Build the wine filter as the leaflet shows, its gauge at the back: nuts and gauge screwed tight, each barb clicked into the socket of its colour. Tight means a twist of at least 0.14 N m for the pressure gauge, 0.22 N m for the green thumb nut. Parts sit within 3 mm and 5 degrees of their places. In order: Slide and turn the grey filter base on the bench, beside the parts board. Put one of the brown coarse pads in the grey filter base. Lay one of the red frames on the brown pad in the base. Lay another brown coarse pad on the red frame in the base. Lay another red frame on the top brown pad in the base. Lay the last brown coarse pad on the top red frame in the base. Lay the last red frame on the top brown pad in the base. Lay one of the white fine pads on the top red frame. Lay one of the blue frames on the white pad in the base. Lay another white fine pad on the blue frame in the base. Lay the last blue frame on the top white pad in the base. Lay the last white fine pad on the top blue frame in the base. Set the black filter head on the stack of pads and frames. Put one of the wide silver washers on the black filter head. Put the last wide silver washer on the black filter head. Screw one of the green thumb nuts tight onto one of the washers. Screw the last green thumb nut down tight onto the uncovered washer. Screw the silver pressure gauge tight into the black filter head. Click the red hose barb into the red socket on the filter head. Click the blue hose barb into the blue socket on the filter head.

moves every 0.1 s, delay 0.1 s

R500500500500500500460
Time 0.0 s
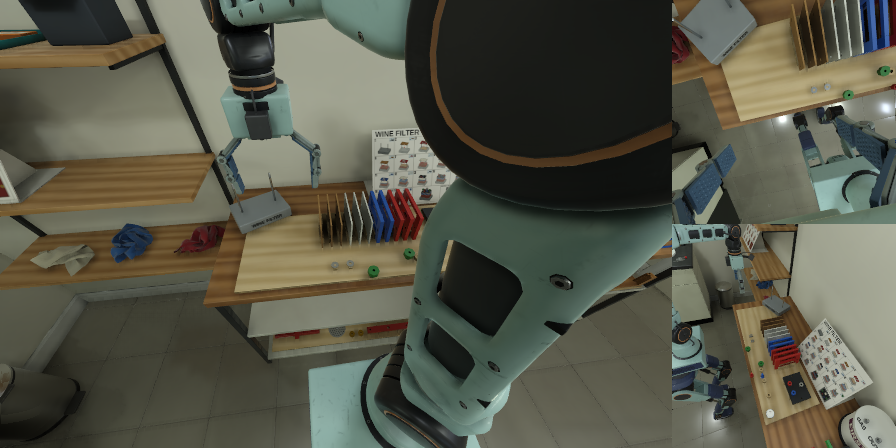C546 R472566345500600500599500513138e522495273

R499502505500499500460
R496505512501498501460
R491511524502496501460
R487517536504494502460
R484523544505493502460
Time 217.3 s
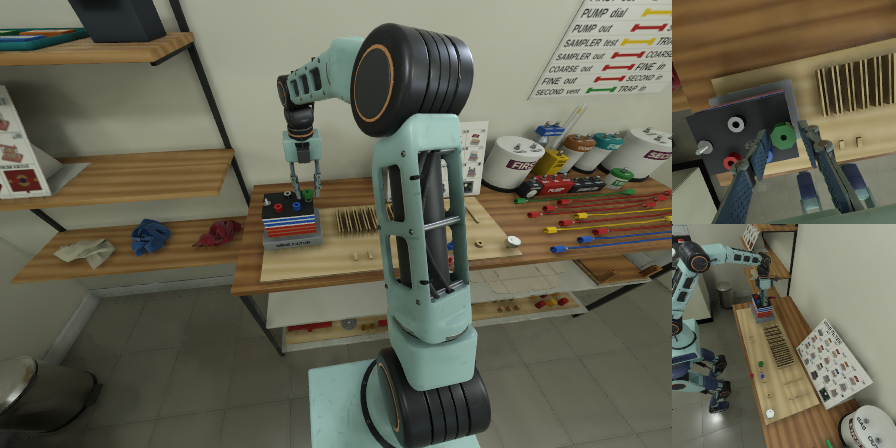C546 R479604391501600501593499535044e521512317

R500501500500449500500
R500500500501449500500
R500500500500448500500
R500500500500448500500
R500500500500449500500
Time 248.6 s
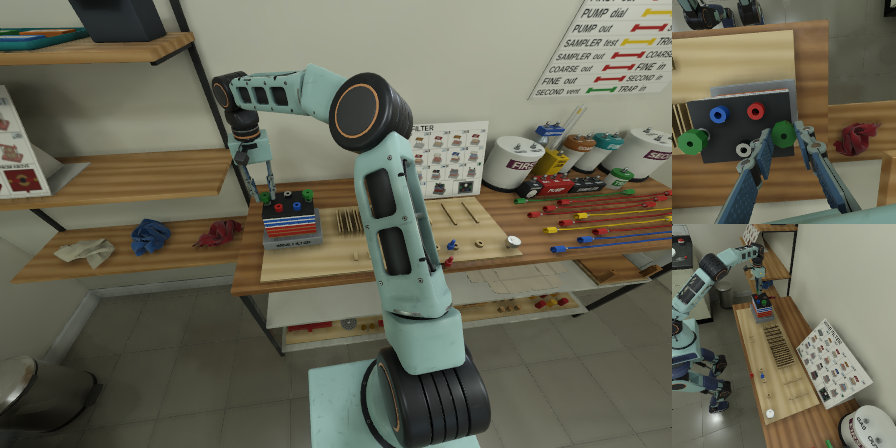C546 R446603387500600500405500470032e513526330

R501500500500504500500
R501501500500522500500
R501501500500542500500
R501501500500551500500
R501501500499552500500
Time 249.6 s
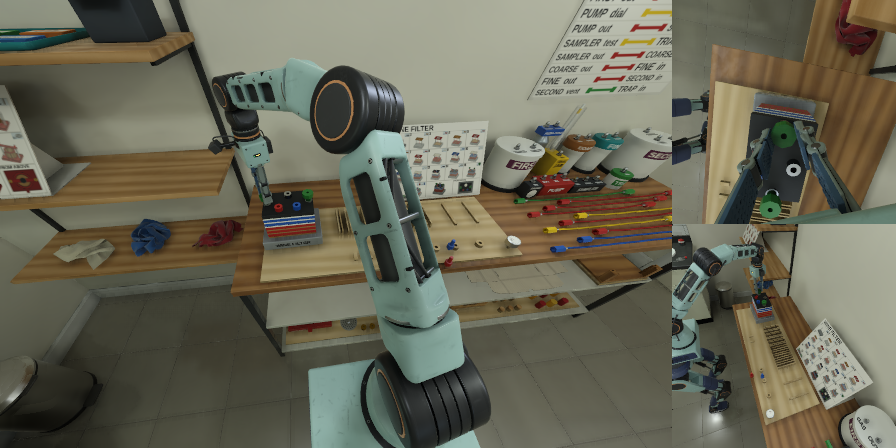C546 R446603386501600501463500593032e507521324

R500501501500552500500
R500501501499552501500
R500501501500552501500
R500502501500552500500
R500502501499552500500
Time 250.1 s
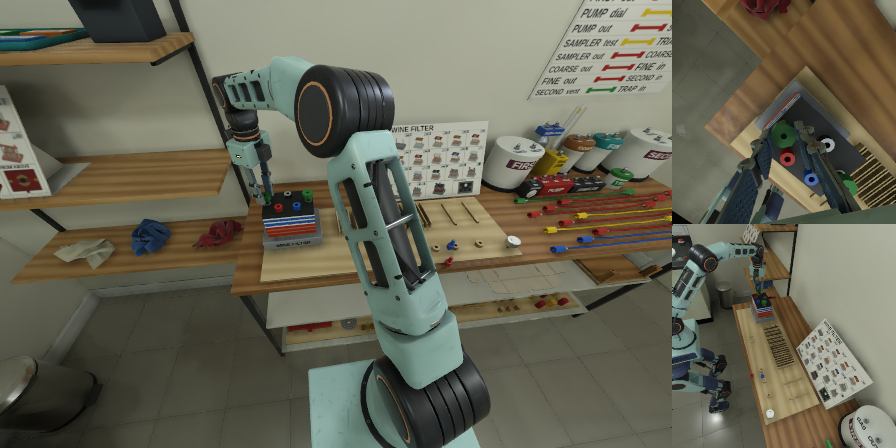C546 R446603386501600501557499582032e502520320

R500502501499552500500
R500502501500552501500
R500502502500552501500
R501502502499551501500
R501502502500552501500
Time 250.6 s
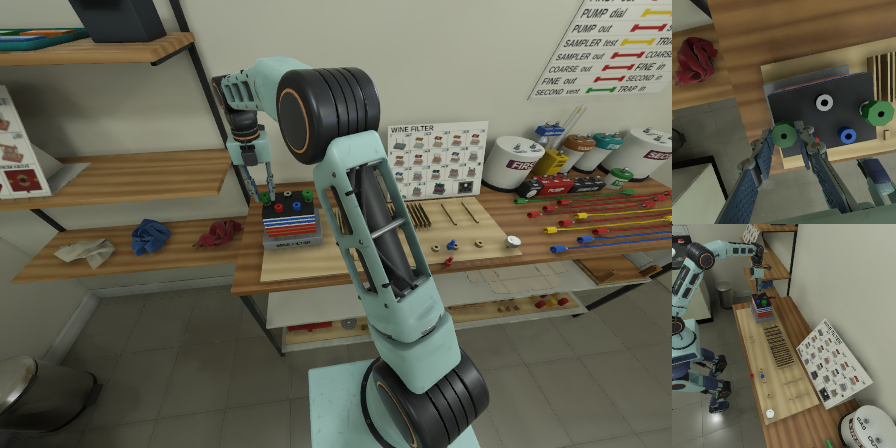C546 R446603386501600501600499499032e498519317

R501502502500553501500
R501502502500552501500
R501502502500552501500
R501502502500551501500
R502502501500552501500
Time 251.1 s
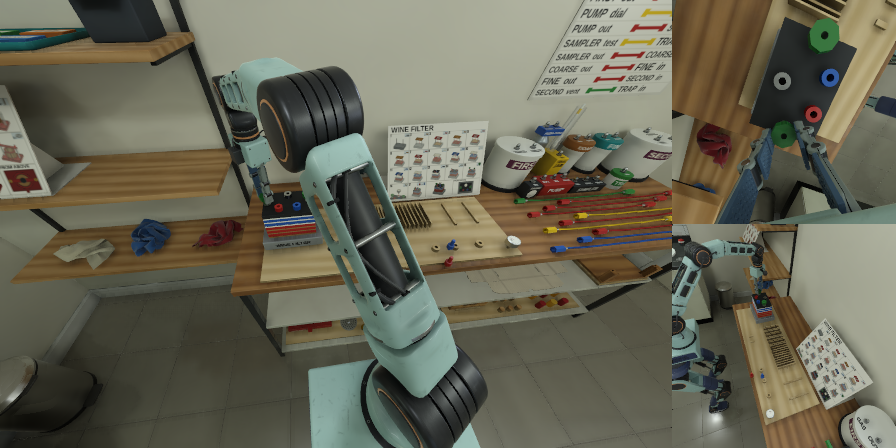C546 R446603386501600500554500416032e493519314

R502503501500552501500
R502503501500552500500e496500497
R502503501500552500500
R502503501500549500500
R502503501500531500500
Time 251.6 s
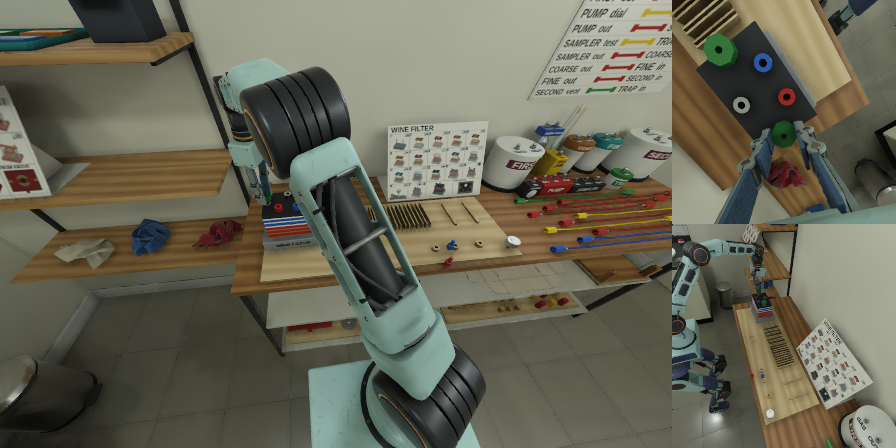C546 R446603387500600500462501407032e490520311

R502503501500511500500
hold
hold
R502503501500499500514
R502503501500499500512
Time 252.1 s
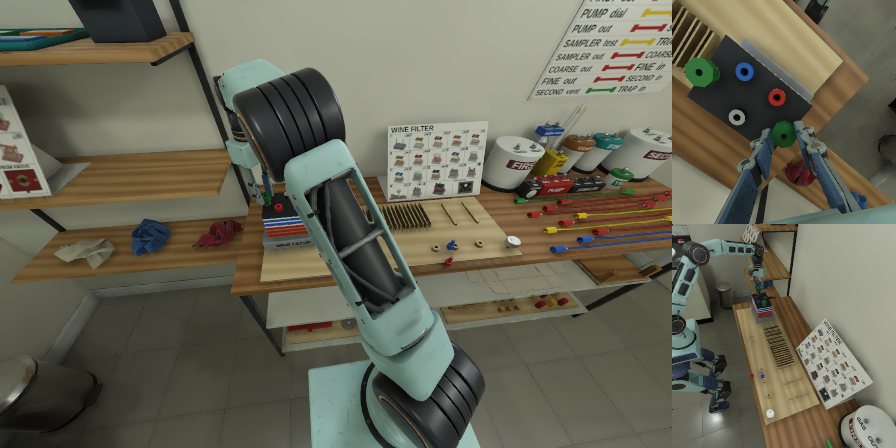C546 R446603387500600501453501412033e489520311

hold
hold
R499499499500496500500
R500500500500478500500
R500500500500459500500
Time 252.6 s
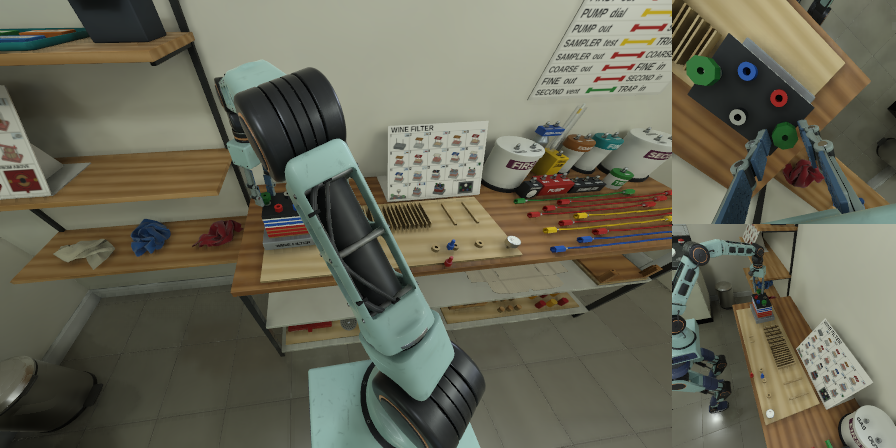C546 R447604387501600501467501406044e490520311

R500500500500450500500
R500499500500448500500
R500500500500448500500
R500500500500449500500
R499500500500448500500
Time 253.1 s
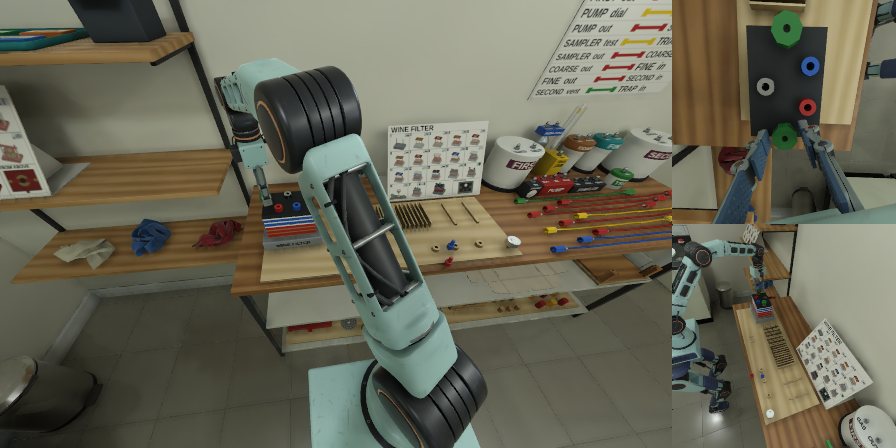C546 R447604387501600500558500419044e494519314

R499500500500448500500
R500500500500448500500
R501500500500448500500
R500500500500448500500
R500500500500448500500
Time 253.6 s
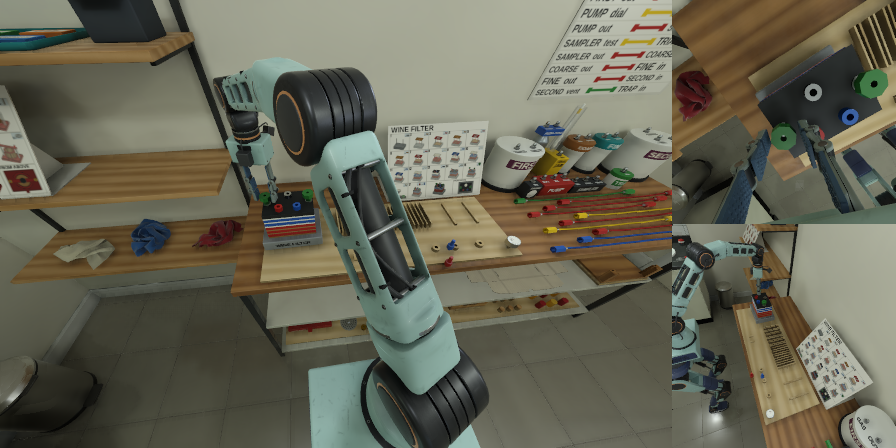C546 R446603387501600501600499504044e499519317

R500500500500449500500
R500500499500448500500
R500500499500448500500
R500500500500448500500
R500500500500448500500
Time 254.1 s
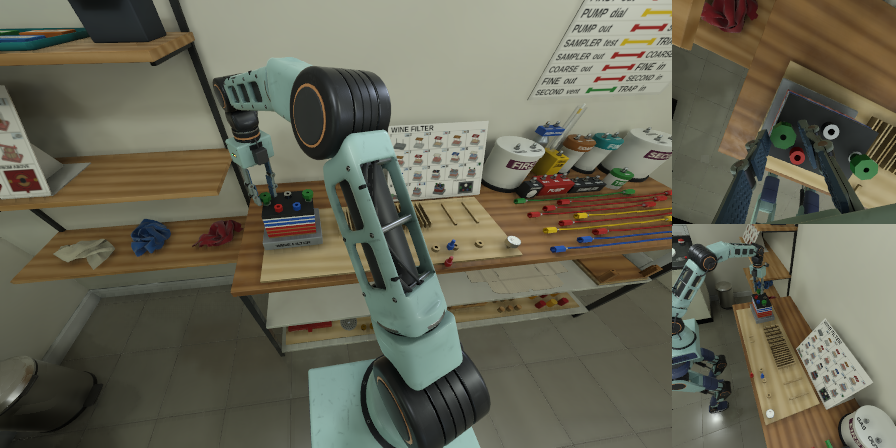C546 R446604386501600501553499585044e503520320

R500500500500448500500
R500500500500448500500
R500500501500448500500
R500500500500449500500
R500500500500449500500
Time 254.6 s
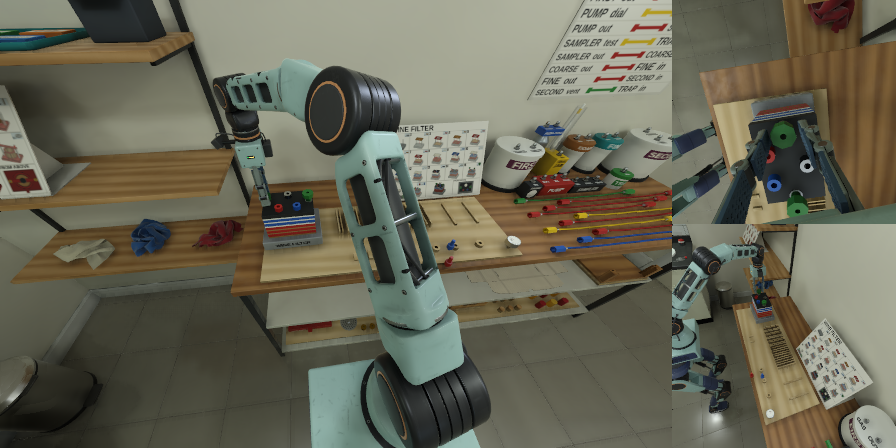C546 R447604387501600500459500591044e507522324

R500499500501448500500
R500500500501448500500
R500500500500448500500
R500500500500448500500
R500500500500449500500
